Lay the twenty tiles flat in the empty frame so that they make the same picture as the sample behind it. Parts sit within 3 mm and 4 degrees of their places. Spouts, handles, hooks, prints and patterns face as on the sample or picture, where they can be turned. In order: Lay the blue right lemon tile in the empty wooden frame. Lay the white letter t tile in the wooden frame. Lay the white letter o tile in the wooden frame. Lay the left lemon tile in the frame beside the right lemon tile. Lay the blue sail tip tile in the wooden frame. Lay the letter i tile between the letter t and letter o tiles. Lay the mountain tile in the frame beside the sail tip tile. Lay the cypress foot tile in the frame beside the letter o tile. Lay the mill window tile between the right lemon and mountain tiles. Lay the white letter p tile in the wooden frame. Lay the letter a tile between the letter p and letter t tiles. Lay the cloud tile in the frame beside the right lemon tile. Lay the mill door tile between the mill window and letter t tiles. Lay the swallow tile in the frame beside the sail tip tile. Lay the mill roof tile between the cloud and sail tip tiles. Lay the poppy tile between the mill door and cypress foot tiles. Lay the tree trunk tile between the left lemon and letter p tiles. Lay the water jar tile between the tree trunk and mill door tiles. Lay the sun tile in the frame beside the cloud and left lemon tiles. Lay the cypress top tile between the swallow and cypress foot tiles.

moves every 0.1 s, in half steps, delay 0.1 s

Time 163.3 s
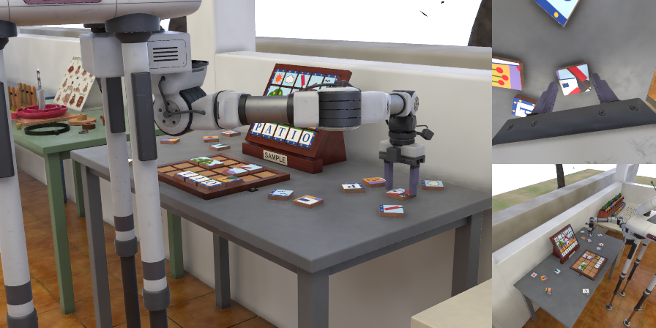C515 R602628649501600500565499424065e551558574

hold
hold
R500500500500500500486
hold
hold
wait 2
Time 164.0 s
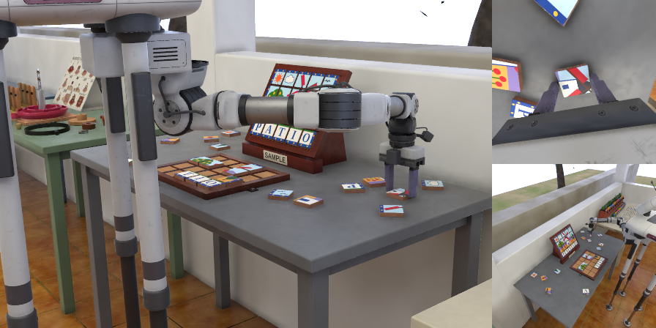C515 R602629649501600500565499424055e551558574

hold
R500500500500500500495
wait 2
R500476500
R493454503500498500500
R468440517500488500500
R436444533500478500500
R410462547500468500500
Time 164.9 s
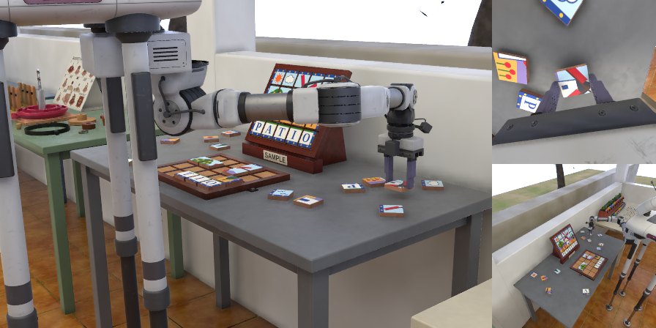C515 R597620651501600500569499427055e550553573

R399480554500464500500e501492506
R392494557499462502500
R391498559499460502500
R392500557500460500500
R392500557502460501500
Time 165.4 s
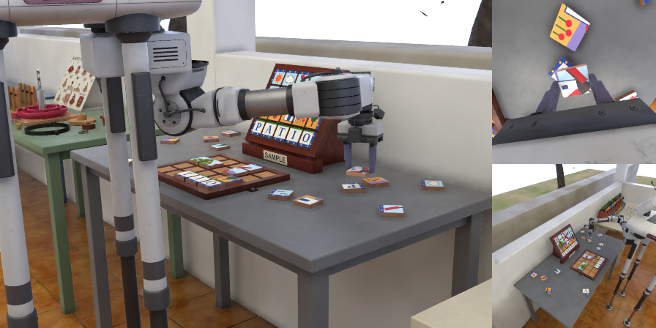C515 R571616664501600500588499453055e551551577

R392500557502462501500
R394500558499462502500
R394500558499462502500
R392498557500460500500
R392498557502460501500
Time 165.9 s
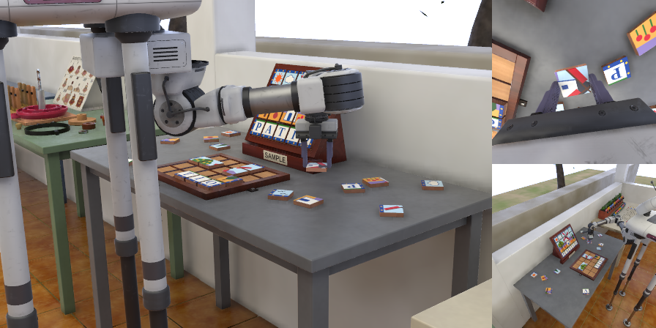C515 R544616679501600500599499486055e554550590

R392498557502460501500
R394500558499462502500e507508590
R394500558500462500500
R392500557500462500500
R392500557500460500500
